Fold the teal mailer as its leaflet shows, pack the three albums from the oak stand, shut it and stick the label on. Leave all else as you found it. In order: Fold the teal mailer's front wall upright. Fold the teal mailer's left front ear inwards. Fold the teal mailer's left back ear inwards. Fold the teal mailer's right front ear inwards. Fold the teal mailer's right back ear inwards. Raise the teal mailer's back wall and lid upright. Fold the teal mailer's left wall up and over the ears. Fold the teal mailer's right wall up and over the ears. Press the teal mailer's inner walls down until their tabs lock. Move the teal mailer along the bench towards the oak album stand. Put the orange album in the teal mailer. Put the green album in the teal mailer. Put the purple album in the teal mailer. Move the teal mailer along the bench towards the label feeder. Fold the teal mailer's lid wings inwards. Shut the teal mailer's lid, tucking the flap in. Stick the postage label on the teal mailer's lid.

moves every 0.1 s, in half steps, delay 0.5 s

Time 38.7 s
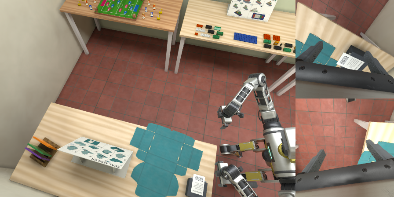C565 R621807348499600501501501400110e673757399 L606813261500600500501500400110e648768204

hold
R500496500 L500496500
R500486500e500486500 L500486500e500486500
R500470500e500470500 L500470500e500470500
R500458500e500460500 L500458500e500460500
R500450500e500456497 L500450500e501456502
R500450500e500456497 L500450500e501456502
R500456500e500458500 L500456500e500458500
R500462500e500458500 L500462500e500460500
R500464500e500460500 L500462500e500460500
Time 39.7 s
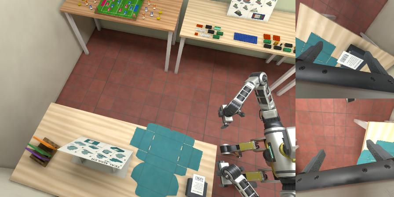C565 R621802348499600501501501400110e673754399 L605808261500600500501500400110e648765204

R500462500e500462500 L500462500e500460500
R500460500e500462500 L500460500e500460500
R500460500e500460500 L500460500e500462500
R500462500e500460500 L500462500e500462500
R500462500e500462500 L500464500e500462500
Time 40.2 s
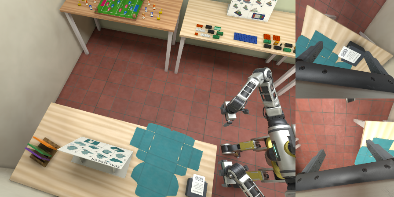C565 R621789348499600501501501400110e673743398 L605796261500600500501500400110e648753204

R500468500e498464501 L500470500e499464498
R500482500e498472504 L500480500e497472497
L500494500
hold
hold
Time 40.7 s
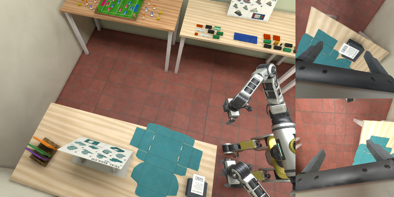C565 R621778348499600501501501400110e673730398 L606784261500600500501500400110e648741204

hold
hold
R500498500 B500500499
B500500494
B500500486
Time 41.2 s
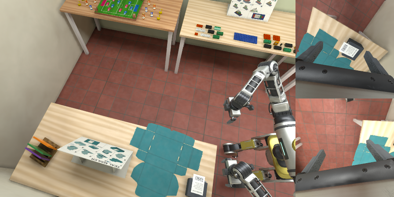C565 R621775348499600501501501400110e672726399 L606782261500600500501500400110e648737204

B500500478
B500500471
R501500502 B500500464
L500500503 B500500457
B500500451
B500500445
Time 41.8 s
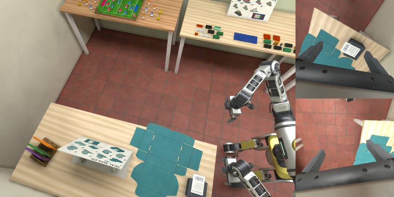C565 R623775351499600501498501400110e675726400 L605782264500600500498500400110e646737205

B500500439
B500500434
R501500502 B500500430
B500500426
B500500423
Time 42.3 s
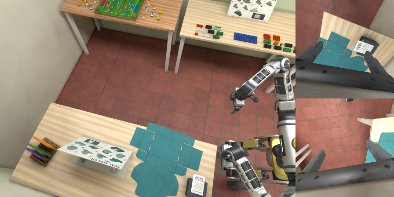C565 R633775365500600501482501402110e691726405 L602782283500600500482500402110e634737217

B500500420
B500500418
B500500417
B500500417
B500500418
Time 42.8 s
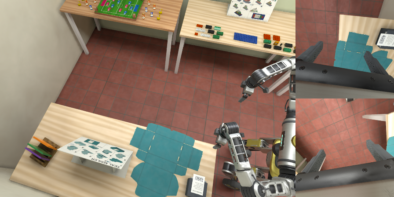C565 R655775385500600501457501410110e720726408 L603782314500600500457500410110e618737240

B500500419
B500500420
B500500422
B500500426
B500500430
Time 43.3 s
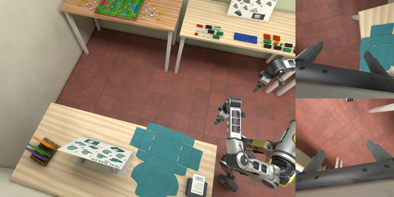C565 R690775400500600501429500430110e762726399 L617782351500600500429500429110e605737281

B500500434
B500500438
B500500444
B500500450
B500500457
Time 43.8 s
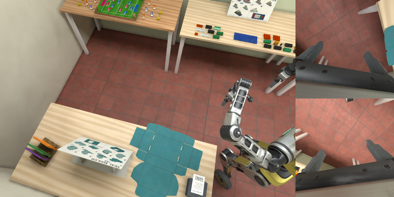C565 R719775404500600501413500451110e786726386 L635782376500600500413500450110e606737308

R498500501 B500500464
B500500471
B500500478
L497500500 B500500485
R497500500 B500500493
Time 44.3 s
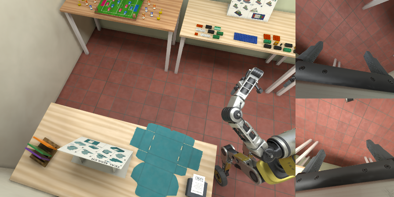C565 R743775401500600501404500471110e805726368 L655782391500600500404500470110e612737332

B506500498
B519500499
B535500497
B547500495
B551500495
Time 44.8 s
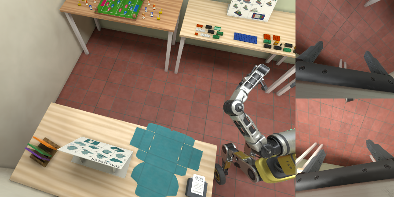C565 R752775398500600501402501479110e812726358 L664782397500600500402500479110e616737343

L500500500 B546500496
B534500497
B518500498
B506500501
B504500506
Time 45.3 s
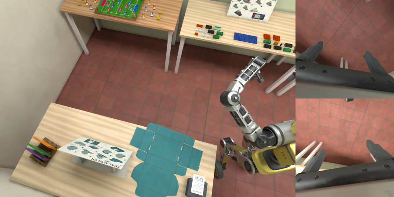C565 R749775417501600501402501480110e809726376 L661782416500600500402500480110e613737363

B510500513
B518500521
L497502503 B525500528
R498500501 B530501534
B536501540
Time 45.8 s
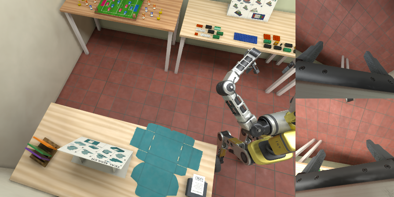C565 R747775426500600501402501480110e807726386 L659781426500600500402500480110e611737373

B541502546
B546502551
B550503556
R497500500 B554503562
B558503566
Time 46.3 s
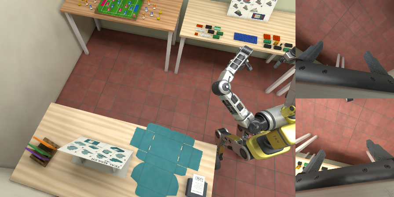C565 R732775443500600501405501469110e795726410 L644782433500600500405500469110e602737375

L497500500 B561504570
B564505573
B567505576
L499502498 B570505579
B571505581
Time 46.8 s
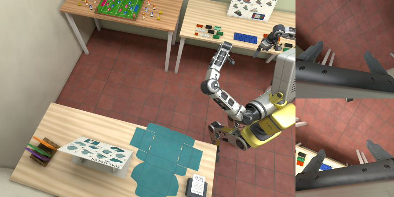C565 R696775472500600501414501449110e765726453 L613782442500600500414500449110e585737376

B572505582
B572506582
B573506582
B572505582
B571505582
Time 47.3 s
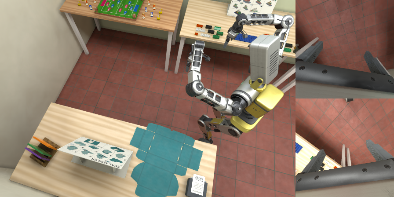C565 R640775496500600501432501426110e712726498 L569782443500600500432500426110e561737372

B570505580
B569505578
B566505575
B563505572
B560504568
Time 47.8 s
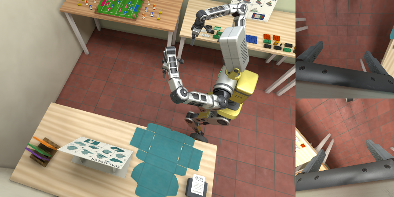C565 R576775502500600501459501409110e644726527 L525782430500600500459500409110e540737360

B556503564
B552503559
B548502554
B543502549
B538501544
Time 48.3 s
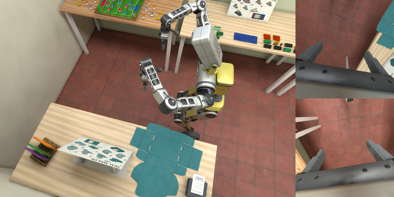C565 R519775490500600501486501401110e577726533 L490782407500600500486500401110e524737344

L501498502 B533501538
R501500502 B527501531
B521501524
B516500517
R503498503 L501500502 B510500511
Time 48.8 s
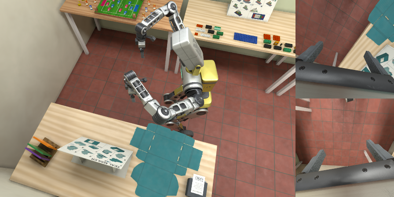C565 R481775473500600501506501400110e530726526 L470782385500600500506500400110e516737330

L500500503 B504500505
B500500505
B499500511
B500500521
R499500496 B501500530
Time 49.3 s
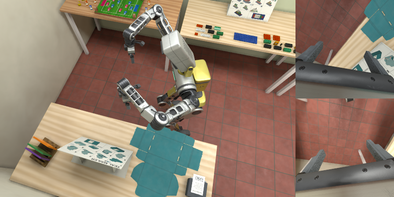C565 R467775463500600501514501401110e511726521 L463782375500600500514500401110e513737324

L500500497 B501500537
B500500545
R500500500 B500500552
B500500558
B500500564
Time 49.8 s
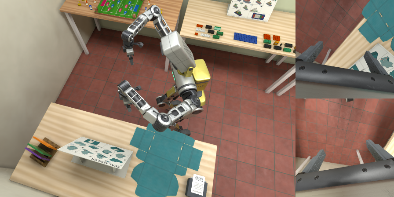C565 R465775457499600500520501402110e505726517 L466782369500600500520500402110e519737321

L502500499 B500500569
L502500499 B500500574
R500500497 B500500577
B500500580
B500500581
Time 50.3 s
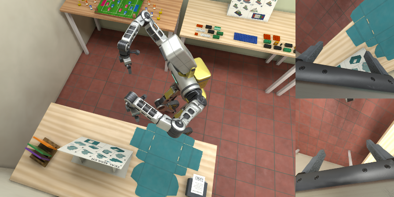C565 R459775435499600500540501408110e487726502 L479782349500600500540500408110e540737313

B500500582
B500500581
B500500580
B500500578
B500500576
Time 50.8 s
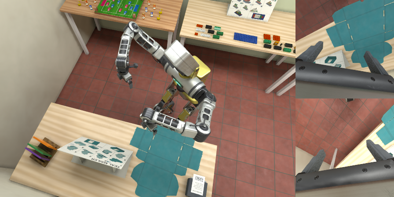C565 R460775405499600500562501422110e471726480 L501782327500600500562500422110e567737309

B500500572
B500500567
R498500501 B500500562
B500500556
B500500549
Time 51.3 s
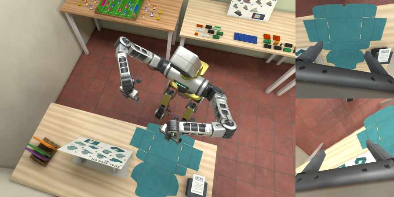C565 R471775370499600500585501447110e457726441 L536782310500600500585500447110e607737315

B500500541
R498500501 B500499534
L497500500 B500499526
B500500517
R498500501 B500501508
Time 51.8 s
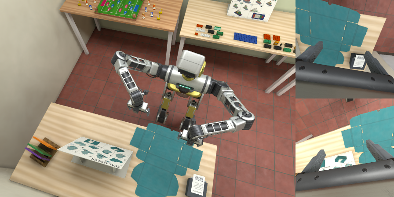C565 R486775349499600500594501467110e455726415 L562782306500600500594500467110e631737327

L500500500
hold
hold
hold
hold
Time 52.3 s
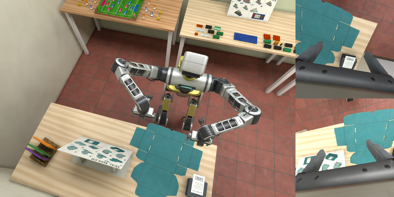C565 R492775343499600500597501475110e456726406 L572782305500600500597500475110e638737332

hold
L496502498498502501500
L491506495498506504500
L485510491496512508500
L479512486493516511500
L473514483493520513500
L466516481490524516500
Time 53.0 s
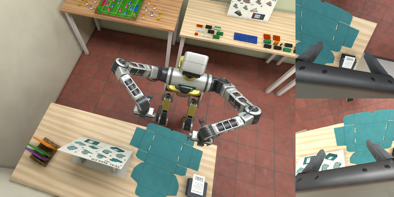C565 R492775343499600500597501475110e456726405 L572782305500600500597500475110e638737332

L462518479487528519500
L456518477484532521500
L450516473480536524500
L446514472476540525500
L443510471470542527500e506542488
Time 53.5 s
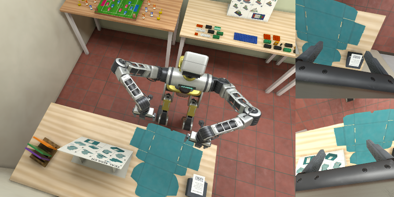C565 R492775343499600500597501475110e456726405 L566785302490599496592507462110e638741330

L440506471467544529500e508546488
L440500471463546530500e510548490
L439492472456546531500e508550491
L440486474448546532500e511548494
L444478476441544532500e512554496
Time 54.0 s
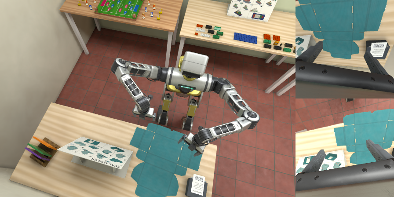C565 R492775343499600500597501475110e456726405 L554789296469594486574515435110e638747328

L450468479436542532500e510558497
L456460481428540532500e513558500
Re500502500 L466452486420536531500e514558504
L477444493416530530500e516562507
L489438499411522531500e516562510
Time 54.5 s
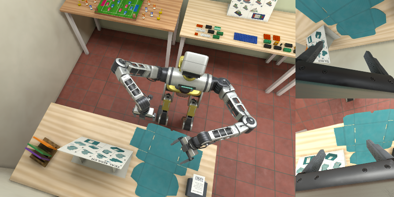C565 R492775343499600500597501475110e456726405 L538788288436573474536499407110e640760325

L498434504406516533500e512558511
L493436508406508530500e498550507
L472448510421504523500
L447464517437506515500
L435478527447510507500
